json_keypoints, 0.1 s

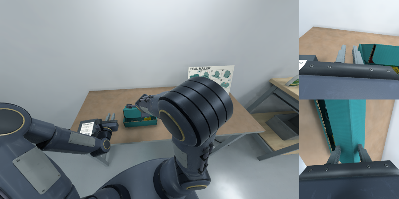R 449 -141 149, 46 -13 -88, 85 -24 48, 47. L 481 78 158, 94 -24 -24, -25 -97 2, 18. Base. Head -20 46. Camera 46 -27 699, 65 -24 -73, -34 -94 0
{"right": {"points": [393.9, -125.2, 254.3, 420.7, -133.1, 132.9, 477.5, -149.1, 165.1]}, "left": {"points": [368.8, 107.5, 187.1, 476.8, 59.7, 158.2, 486.2, 96.7, 157.5]}, "base": [0.0, 0.0, 0.000], "head": [-0.350, 0.811]}

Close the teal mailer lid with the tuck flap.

{"right": {"points": [364.5, -116.0, 218.5, 413.6, -129.9, 104.9, 462.5, -143.8, 147.0]}, "left": {"points": [370.1, 107.2, 186.8, 478.1, 59.6, 157.9, 487.4, 96.6, 157.1]}, "base": [0.1, 0.0, 0.000]}
